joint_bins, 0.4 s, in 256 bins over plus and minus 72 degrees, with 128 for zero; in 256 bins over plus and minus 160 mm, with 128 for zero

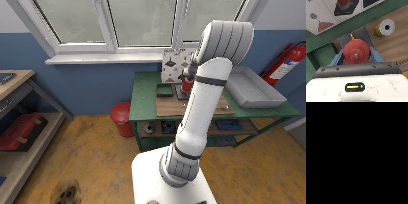R joints 30 22 104 0 34 1, 559 -293 140, 28 -17 -94, -51 -86 0, 76. Torso joints 432. Camera -1 131 640, 63 -16 -76, -24 -97 0

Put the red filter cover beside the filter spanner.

128 126 127 128 131 128 152 128
